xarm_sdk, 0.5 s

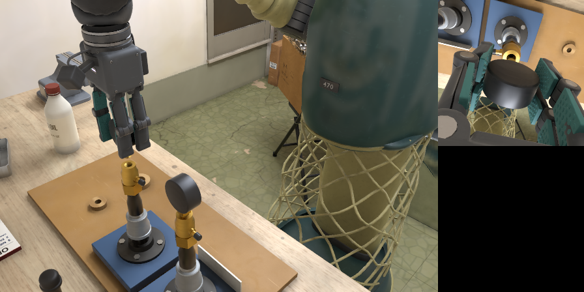R 842 39 288, 0 0 -100, -2 -100 0, 49. Base. Camera 1080 528 620, -55 -62 -56, -74 67 0
arm.set_servo_cartesian([842.3, 39.2, 287.6, 179.8, 0.2, -1.4])
arm.set_gripper_position(370)
base.move(0.0, 0.0, 0.0)

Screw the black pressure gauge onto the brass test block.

arm.set_servo_cartesian([842.6, 39.5, 279.2, 179.8, 0.2, -1.4])
arm.set_gripper_position(296)
